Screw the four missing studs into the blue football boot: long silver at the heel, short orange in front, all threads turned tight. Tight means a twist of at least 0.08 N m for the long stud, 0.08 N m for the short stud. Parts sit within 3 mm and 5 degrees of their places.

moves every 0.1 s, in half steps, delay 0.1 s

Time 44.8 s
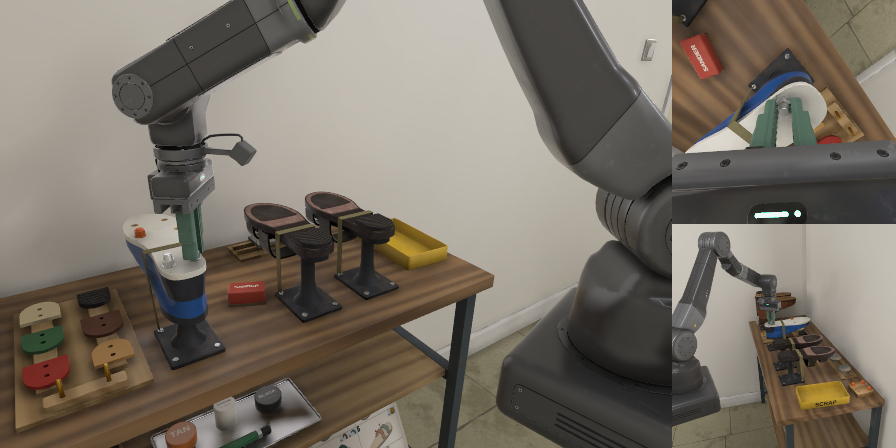C522 R449574398500600500475500403014e521463373

R501498499500610500500
R501498499500610500500
R501498499500610500500
R501498499501610501500
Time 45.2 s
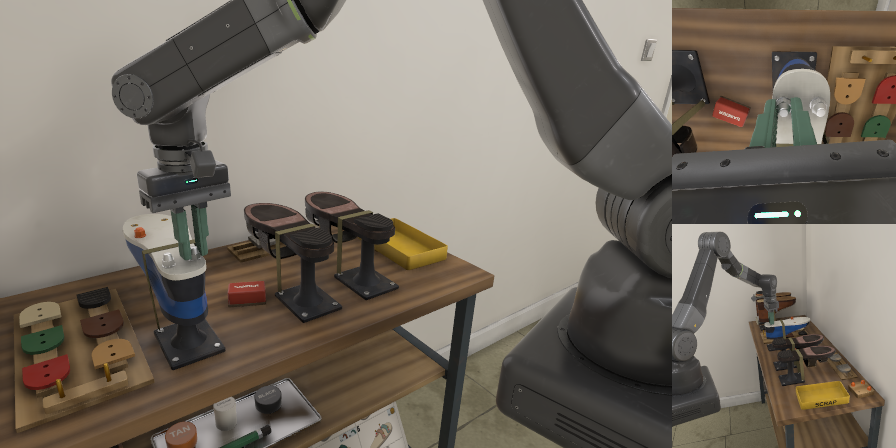C522 R449574398501600500411500454014e520463373

R501498499501610501500
R501498499499610501500
R501498499499610501500
R501498499500610500500
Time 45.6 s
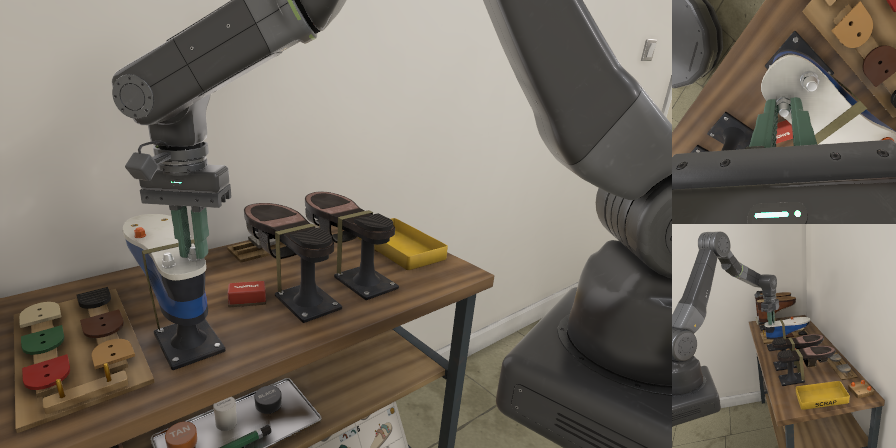C522 R449574398500600500406500535014e521463373

R501498499500608500500
R501498499501608501500
R501498499501600501500
R501498499500584503510
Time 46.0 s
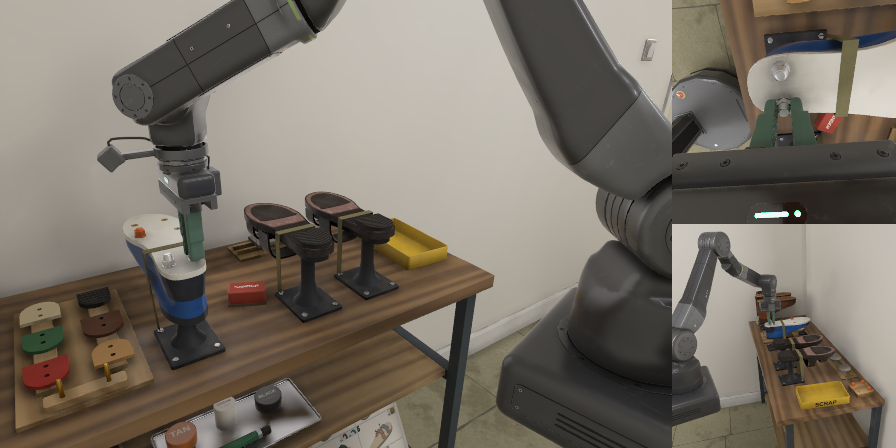C522 R449574398501600500460500592014e521463373

R501498499499550501500
hold
R501498499500502500500
hold
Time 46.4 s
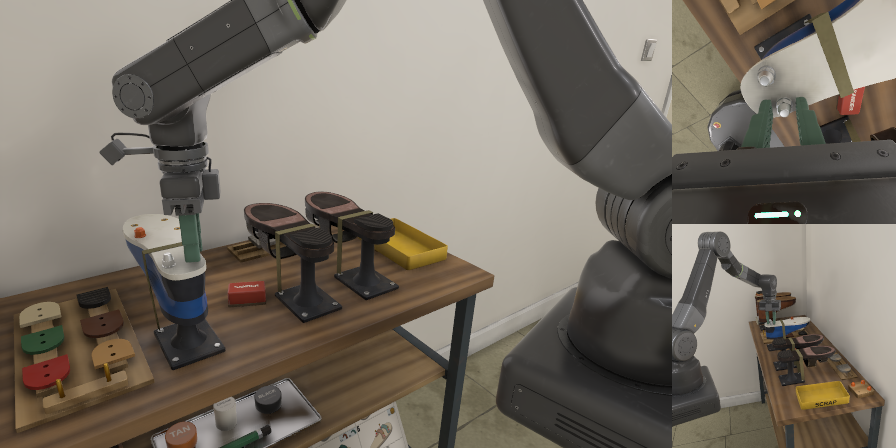C522 R449574398500600500481500598024e521463373

hold
R503498500500494500500
R503498500500464500500
R503498500500430500500
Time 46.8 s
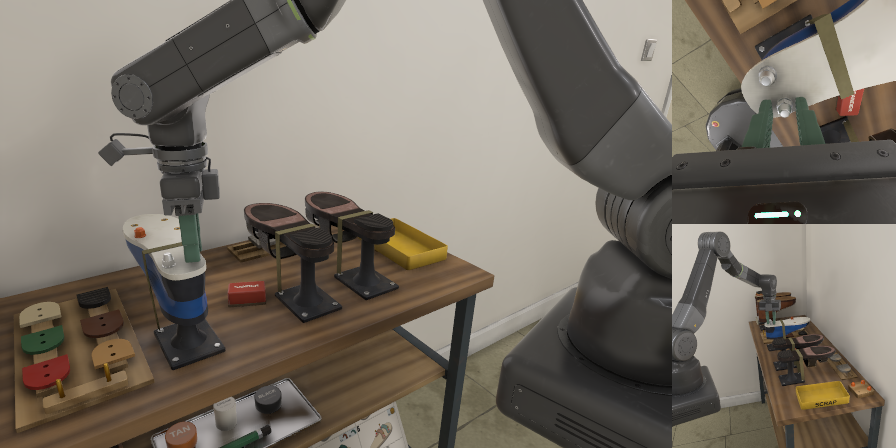C522 R449574398501600500470500595024e521463373

R503498500500408500500
R503498500499396501500
R503498500499390501500
R503498500500390500500
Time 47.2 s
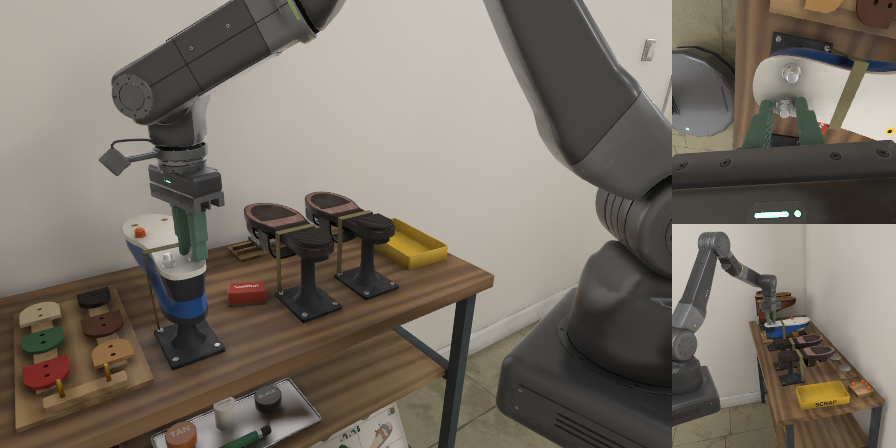C522 R449574398500600500413500548024e521463373

R503498500501390501500
R503498500500390500500
R503498500500390500500
R500498500500390500500
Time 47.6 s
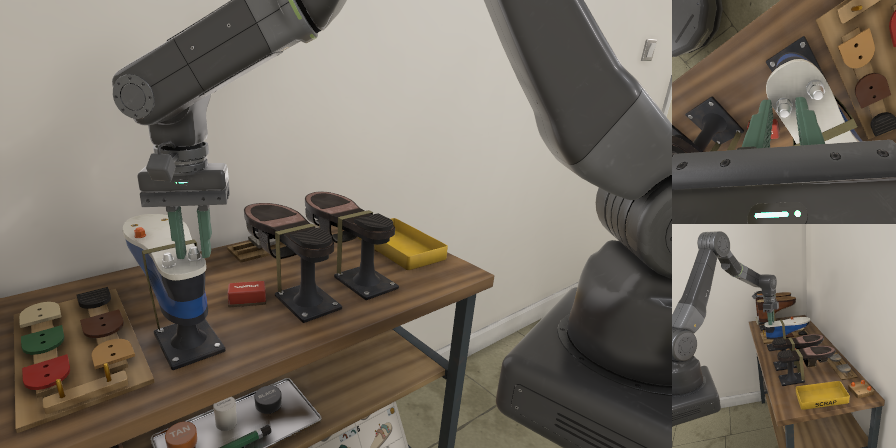C522 R449575398500600500405500468024e521463373

R503498500500392500500
R503498500500392500500
R503498500500390500500
R503498500500390500500
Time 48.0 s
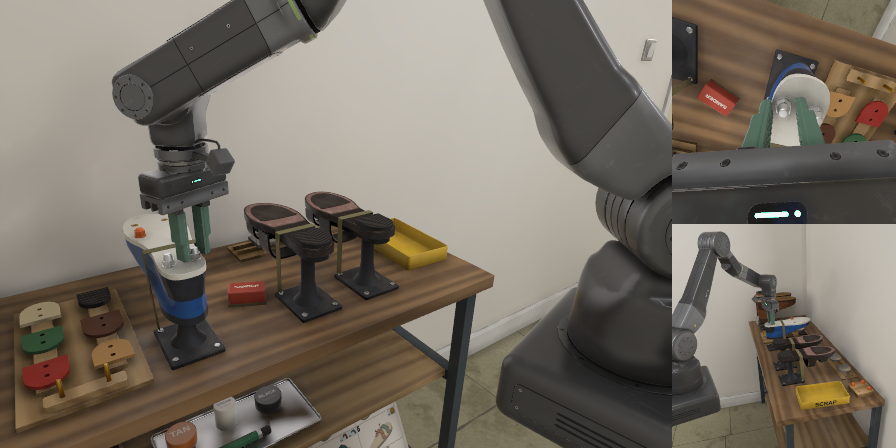C522 R449574398500600500460500408024e521463373

R503498500500390500500
R503498500500390500500
R503498500500390500500
R503498500500390500500
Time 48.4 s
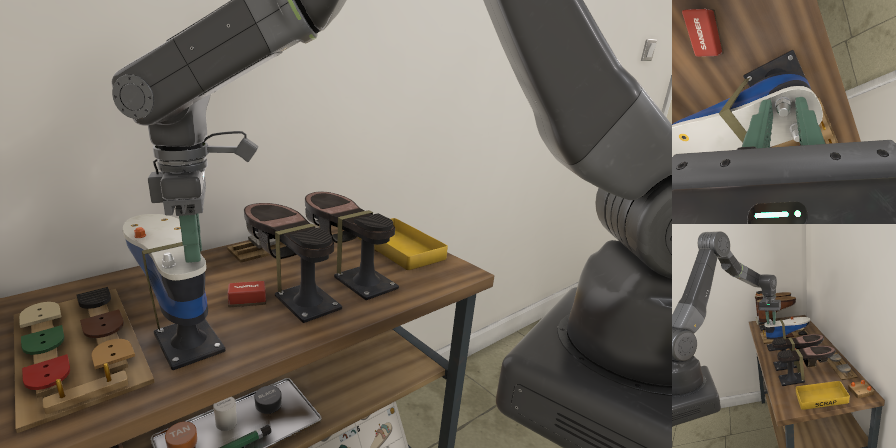C522 R449574398500600500541500409024e521463373

R503498500500390500500
R503498500500390500500
R503498500500390500500
R501498499500390500500
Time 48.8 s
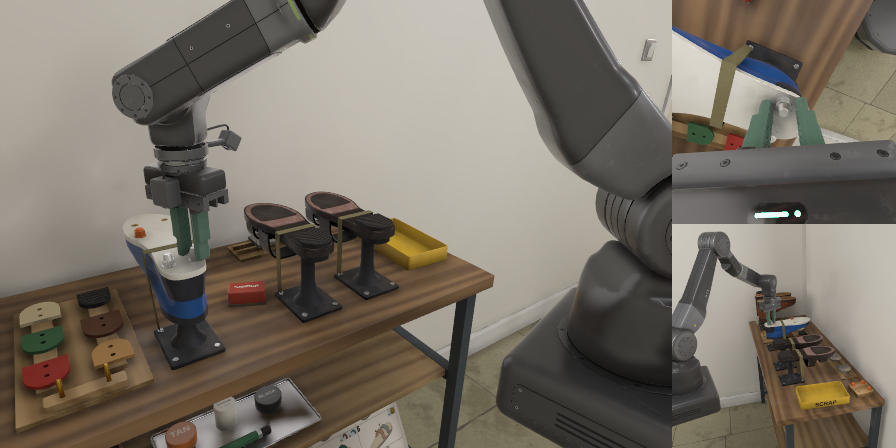C522 R449574398500600500595500470024e521463373

R501498499500392500500
R503498500500392500500
R503498500499400501500
R503498500499416501500
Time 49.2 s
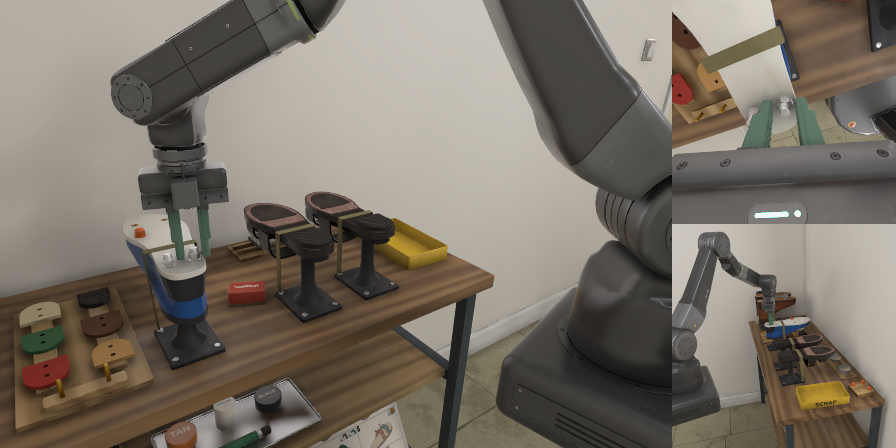C522 R449575398500600500588500547024e521463373

R503498500500450500500
hold
hold
R503498500500500500484
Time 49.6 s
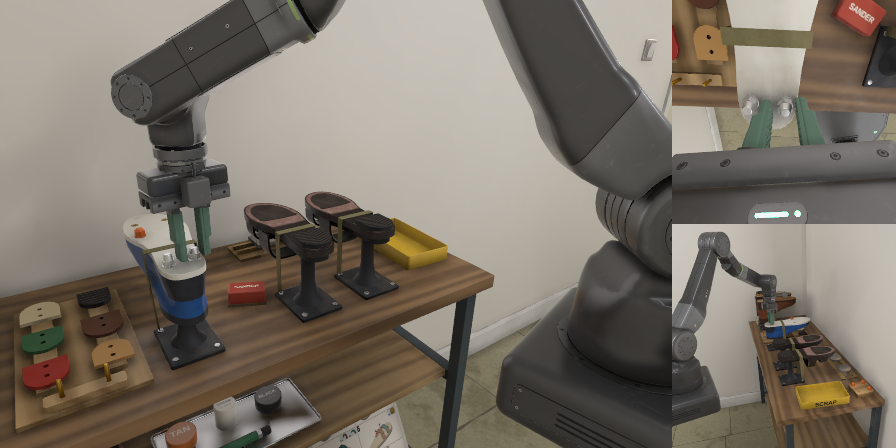C522 R449574398501600500576500566024e521463373

hold
hold
hold
hold
hold
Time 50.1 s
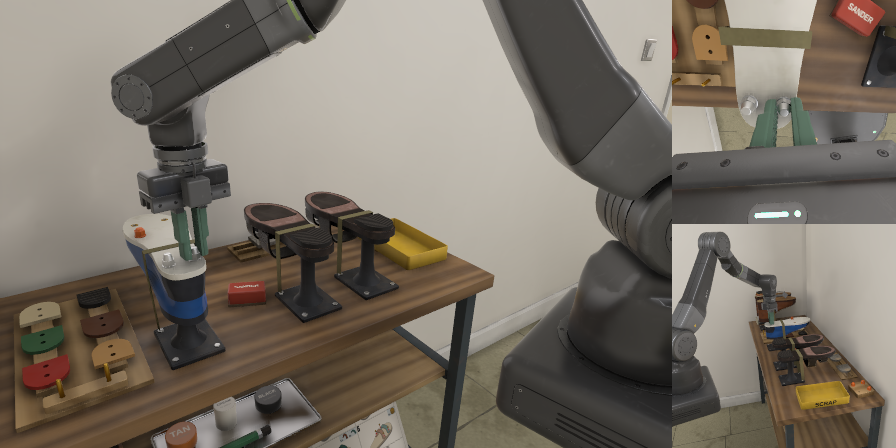C522 R449574398501600500575499566014e520463373

hold
R501498499500500503504
hold
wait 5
R501498499500524500500
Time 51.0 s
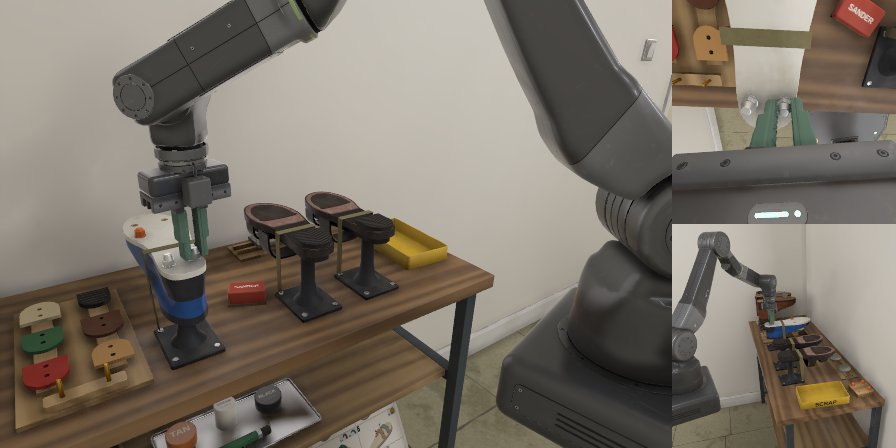C522 R449574398500600500575500566014e521462373

R501498499500550500500
R501498499500576500500
R501498499500596500500
R501498499499604501500
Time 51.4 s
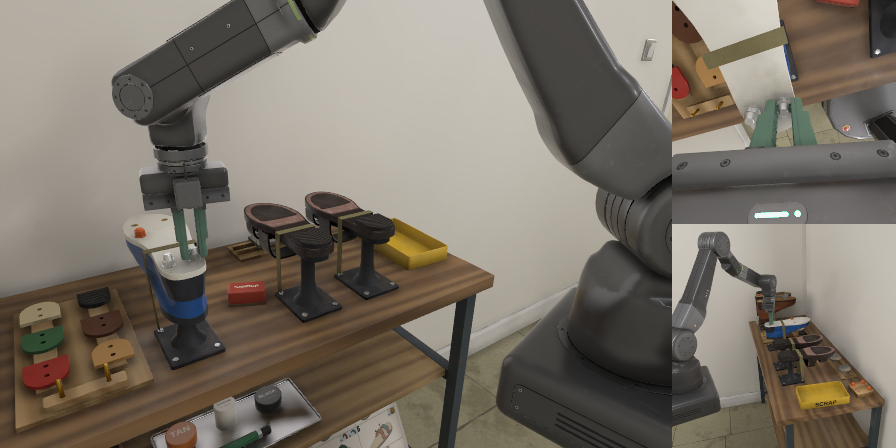C522 R449575398501600500598499518014e521463373

R501498499499606501500
R501498499500608500500
R501498499500606500500
R501498499500606500500
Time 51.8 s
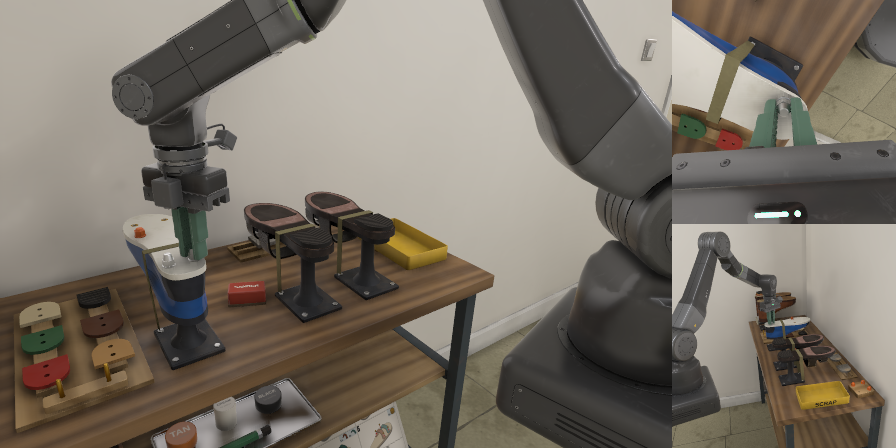C522 R449575398500600500581500442014e521463373

R503498500500606500500
R503498500500606500500
R501498499500606500500
R501498499500604500500
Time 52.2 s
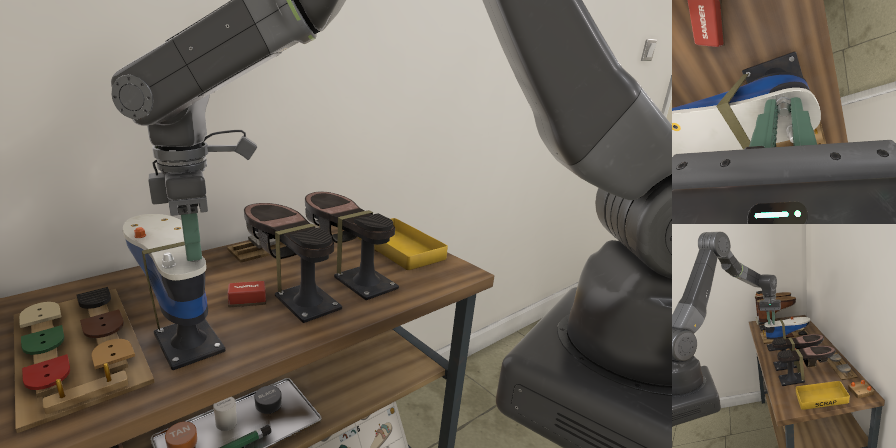C522 R449575398501600500514500401014e520463373

R501498499501604501500
R501498499501606501500
R501498499499606501500
R501498499499604501500
